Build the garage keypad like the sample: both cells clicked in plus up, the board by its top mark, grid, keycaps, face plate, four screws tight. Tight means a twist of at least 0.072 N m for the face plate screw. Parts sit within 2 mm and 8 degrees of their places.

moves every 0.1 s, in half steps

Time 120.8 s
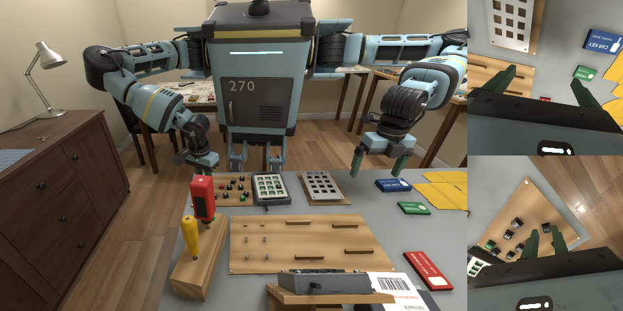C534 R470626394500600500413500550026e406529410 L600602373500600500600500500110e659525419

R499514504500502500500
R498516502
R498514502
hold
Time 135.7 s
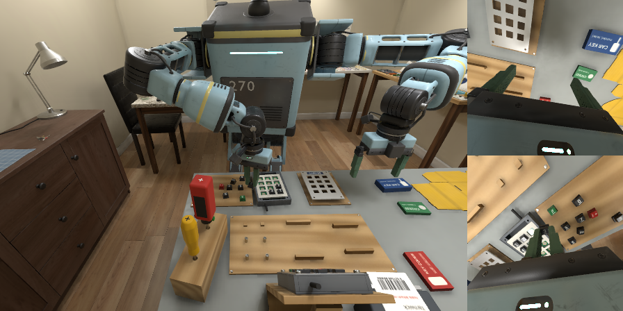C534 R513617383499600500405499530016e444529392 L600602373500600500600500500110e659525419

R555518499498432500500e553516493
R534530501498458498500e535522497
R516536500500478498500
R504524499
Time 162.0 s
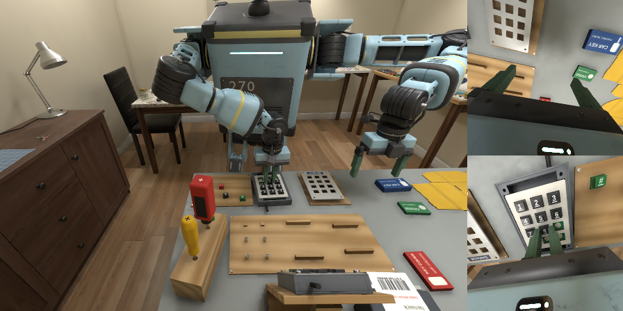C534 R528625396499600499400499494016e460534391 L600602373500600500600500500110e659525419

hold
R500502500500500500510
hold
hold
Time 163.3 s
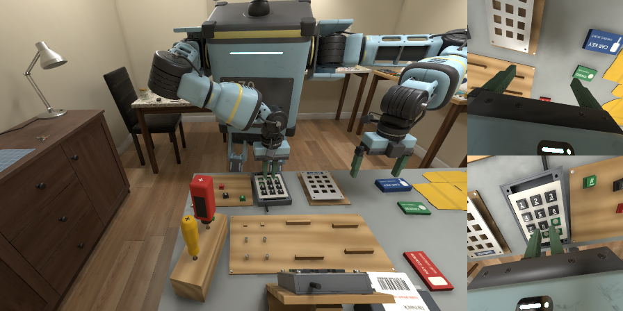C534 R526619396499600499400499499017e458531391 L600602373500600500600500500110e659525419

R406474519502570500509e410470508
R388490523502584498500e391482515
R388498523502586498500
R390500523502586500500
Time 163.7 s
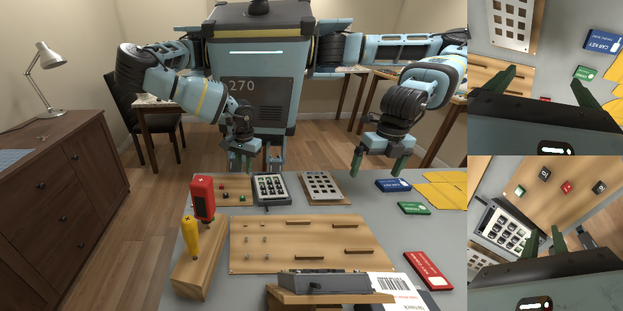C534 R502617401500600500418500558026e437527394 L600602373500600500600500500110e659525419

R390500523502584502500
R390502523502582502500
R396504520500580500500e395504558
R417514517500564500500e420508554
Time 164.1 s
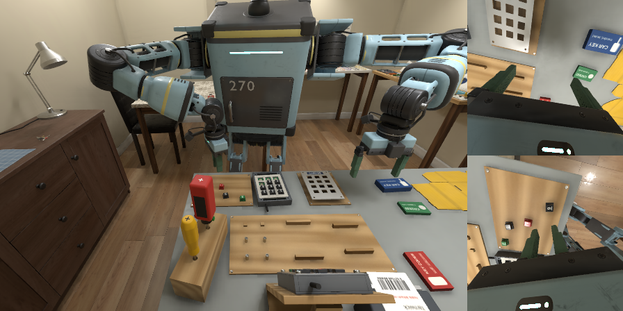C534 R479617406500600500465500594026e412528405 L600602373500600500600500500110e659525419

R444526512502546500500
R469536506502526500500
R486540502500510500500
R496526499
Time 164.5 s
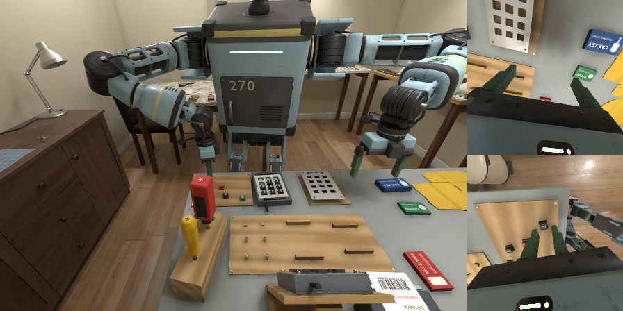C534 R473625408500600500482500598026e405533412 L600602373500600500600500500110e659525419

hold
hold
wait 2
R499506496500502500495
R497512494
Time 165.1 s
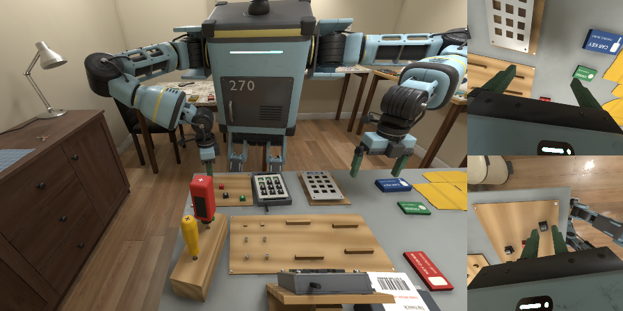C534 R473626407500600500482500598021e405534411 L600602373500600500600500500110e659525419

R497516495
R498516500
R500510500
hold
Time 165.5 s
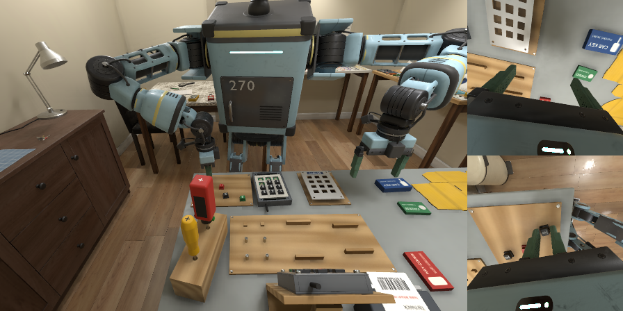C534 R473629407500600500482500598021e405536412 L600602373500600500600500500110e659525419

hold
R500500500500500500489
hold
hold
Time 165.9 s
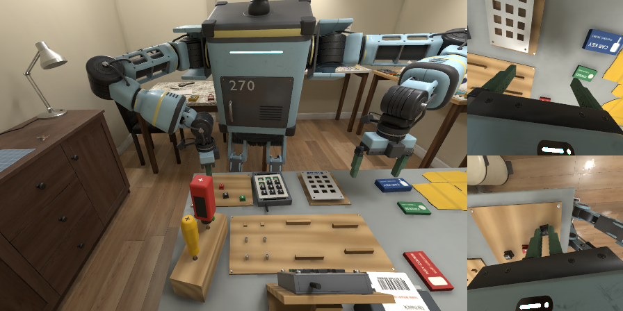C534 R473629407500600500482500598013e405536412 L600602373500600500600500500110e659525419

hold
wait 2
R500476500
R504452499
R529442494500502502500
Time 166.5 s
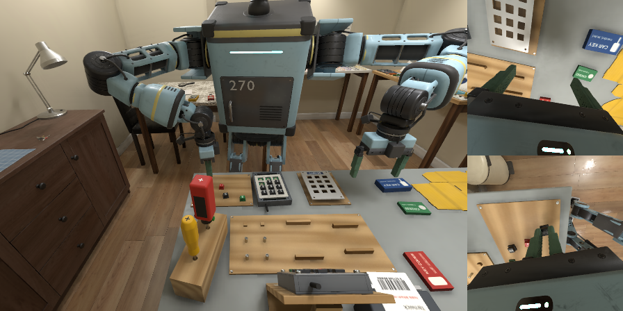C534 R474622406500600500483500598013e404533412 L600602373500600500600500500110e659525419

R558448488500504502500e550470458
R585466482502506500500
R600488478502506500500
R604500476500506500500
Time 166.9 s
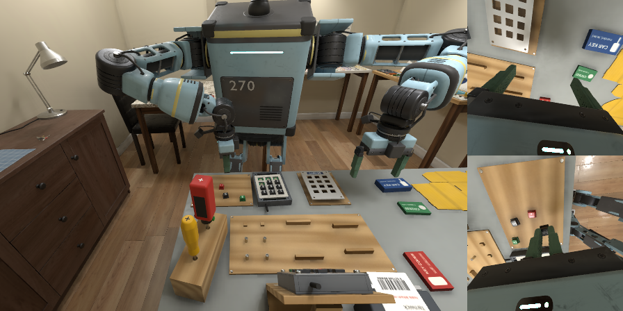C534 R493616402499600500487499599013e419530401 L600602373500600500600500500110e659525419

R602502476498508500500
R603500474498508500500e600512465
R600502476500508500500e597510473
R584510479500506500500
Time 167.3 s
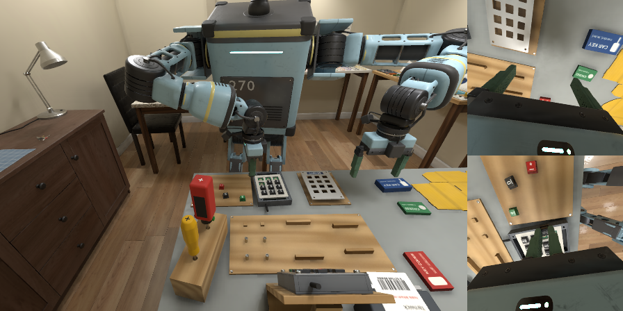C534 R515616396499600500493500600013e441533393 L600602373500600500600500500110e659525419

R560522486
R533532493
R513534496498502500500
R502524498
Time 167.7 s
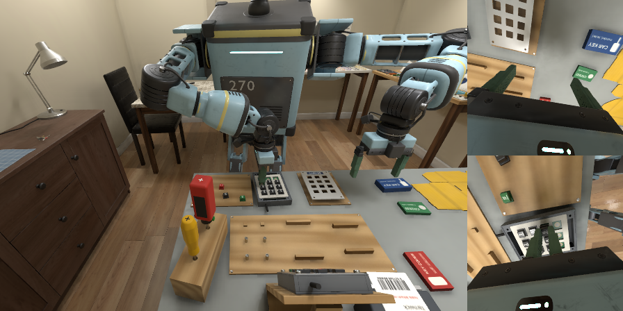C534 R521623395498600499494500600013e450539392 L600602373500600500600500500110e659525419

hold
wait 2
R500500500
R502502500
R502504500
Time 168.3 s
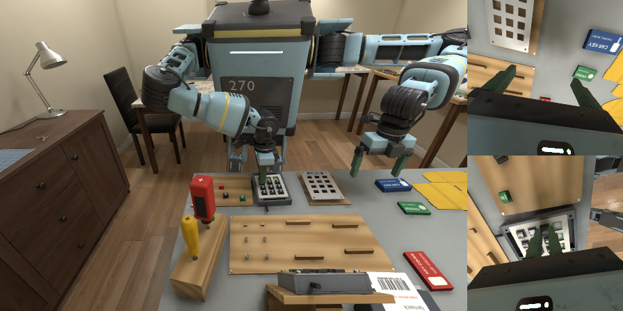C534 R521624395499600499494501600013e450540392 L600602373500600500600500500110e659525419

R500504500
R500506500
R500510500
R500508500
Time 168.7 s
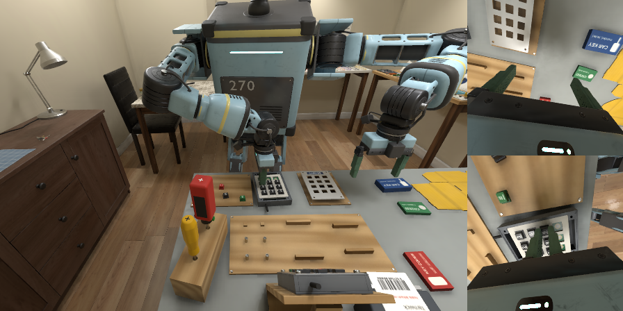C534 R521625395499600499494501600013e450541393 L600602373500600500600500500110e659525419

hold
hold
R498500500500500500510
hold
R500500500
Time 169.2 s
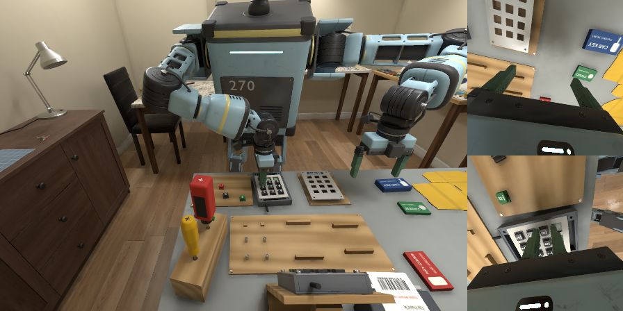C534 R521625395499600499494501600023e450541393 L600602373500600500600500500110e659525419

hold
hold
R500500500500500500492
hold
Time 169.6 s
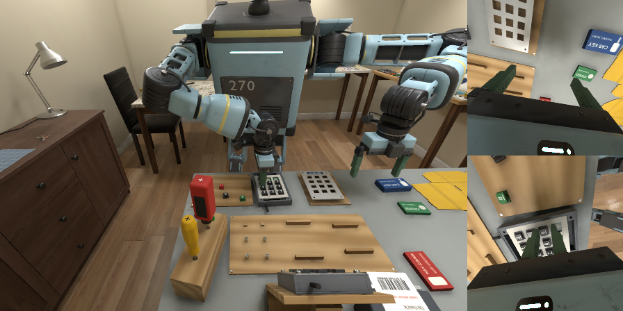C534 R521625395499600499494501600018e450541393 L600602373500600500600500500110e659525419

hold
hold
hold
R500480500
R494460499
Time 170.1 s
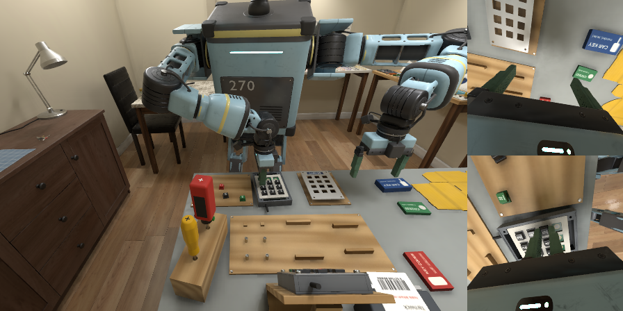C534 R521624395499600499494501600015e450540393 L600602373500600500600500500110e659525419

R460462498500502498500
R425476502502506498513e422470509
R405488503502508498500
R403496503500508500500
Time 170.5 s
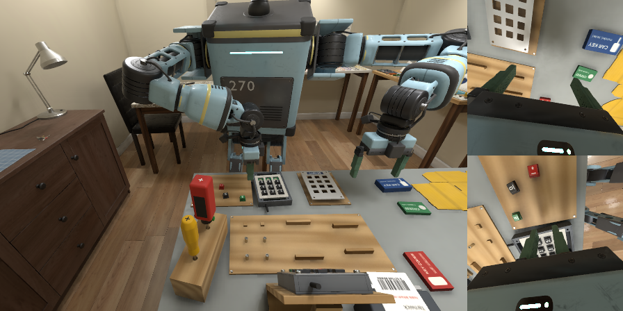C534 R508618395500600500498500600028e436534395 L600602373500600500600500500110e659525419

R405500501500508500500
R411502502500508500500
R429512502500506500500e439494530
R451526501500504500500
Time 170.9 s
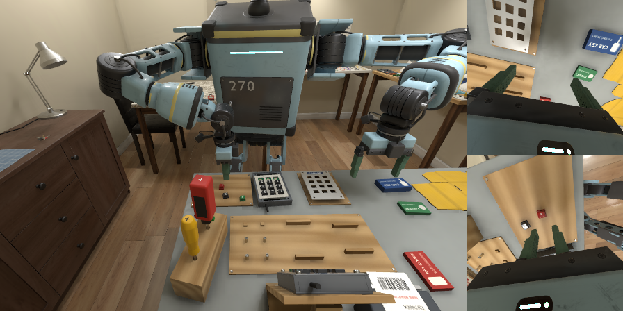C534 R489619396500600500503500600028e418532402 L600602373500600500600500500110e659525419

R474534498
R490534499
R498520500
hold
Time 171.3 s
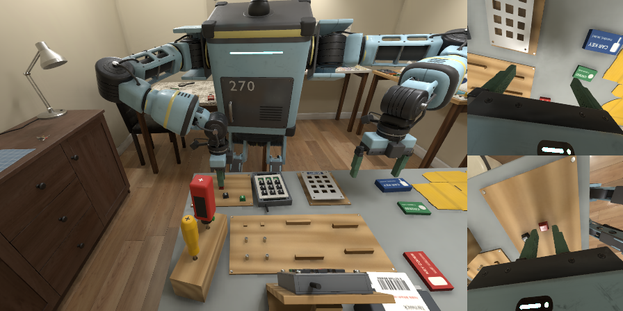C534 R485625396500600500504500600028e416536403 L600602373500600500600500500110e659525419

R500500500
hold
R500502500502500500495
R498506498
R497512495
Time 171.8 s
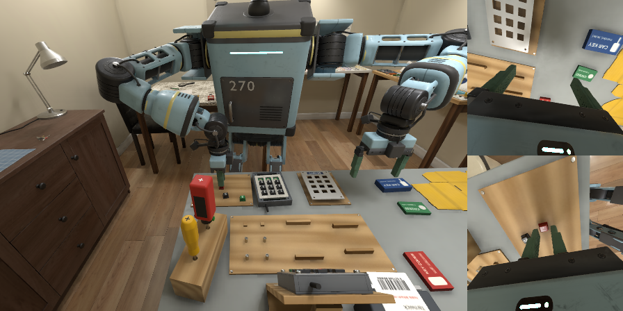C534 R485626396500600501504499600023e416536403 L600602373500600500600500500110e659525419

R497516495
R498516498
R500510500
hold
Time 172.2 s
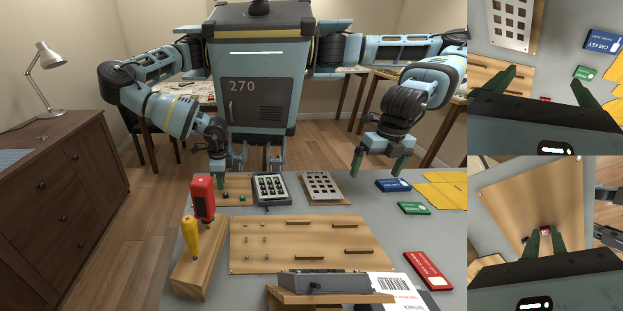C534 R485629395500600501504499600023e416538404 L600602373500600500600500500110e659525419

hold
R500500500500500500489
hold
hold
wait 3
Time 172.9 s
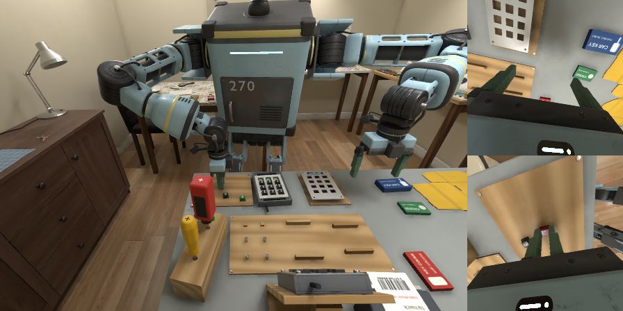C534 R485629395500600501504499600015e416538404 L600602373500600500600500500110e659525419

R500474500
R506448501498496500500
R534440505498468500500e525456483
R565448511500438500500
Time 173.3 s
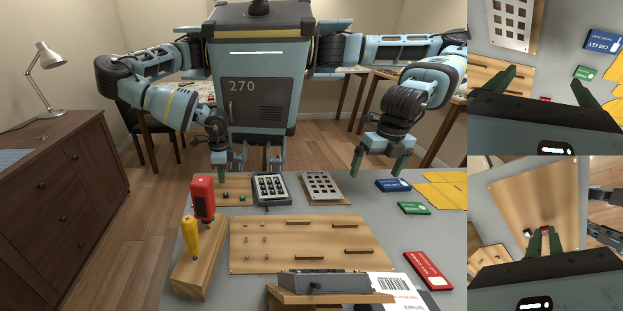C534 R488620396501600500494500600015e417532402 L600602373500600500600500500110e659525419

R589468512500414502500
R601490516500402502500
R607500517500398500500
R607502517500398500500e613496473
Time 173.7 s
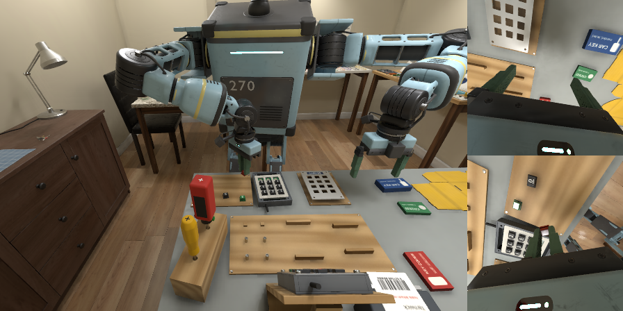C534 R509616398499600500431499573015e438530394 L600602373500600500600500500110e659525419

R607500517498398500500e612496481
R603500514498402498500e604502490
R583512514500420498500e583512497
R559524508498440500500
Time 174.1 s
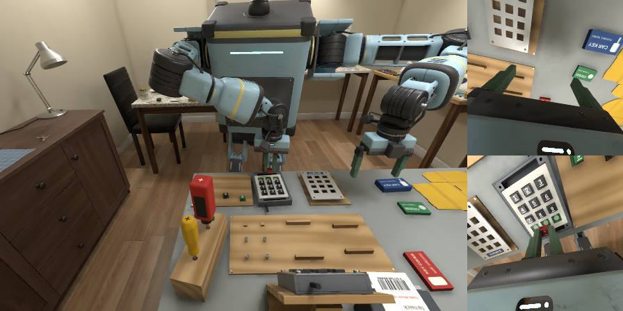C534 R530617402499600500401499511015e461530391 L600602373500600500600500500110e659525419

R534534505498464500500
R516536502500484498500
R504524501
R500510500
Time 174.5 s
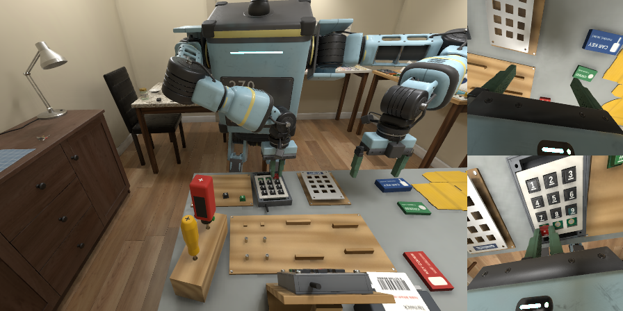C534 R535624402499600500400499494015e466535392 L600602373500600500600500500110e659525419

hold
hold
R500498498
hold
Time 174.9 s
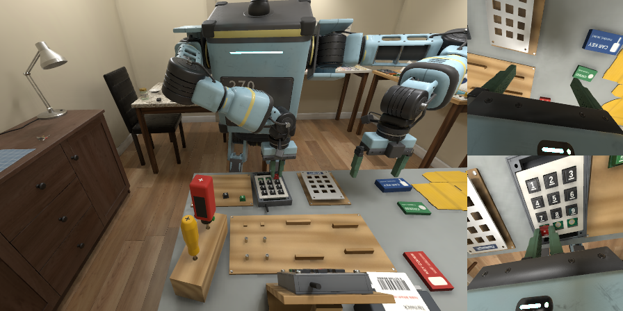C534 R535624402499600500400499494015e466535392 L600602373500600500600500500110e659525419

R500500498
R500504498
R500508500
R500510500
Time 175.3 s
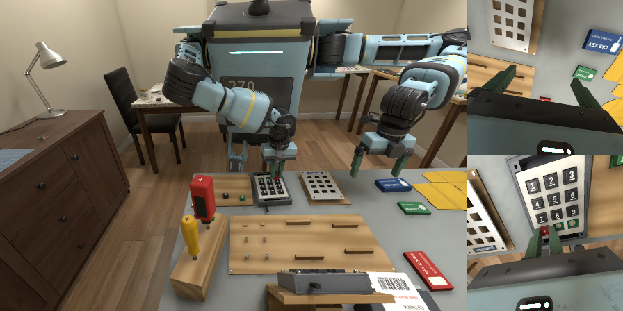C534 R535625402499600500400499494015e466536392 L600602373500600500600500500110e659525419

R500508500
hold
hold
R500500500500498500510
hold
